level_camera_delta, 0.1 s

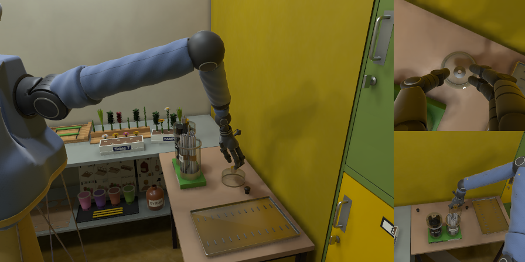R 172 730 1292, 23 96 15, 55 0 -84, 41, tips 0 -33 177, 15 31 178, -15 31 178. Base. Camera 1603, -1 39 92, 100 2 0

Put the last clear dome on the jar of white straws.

R501515500500500500500t500500500i500500500m500500500 B500500500
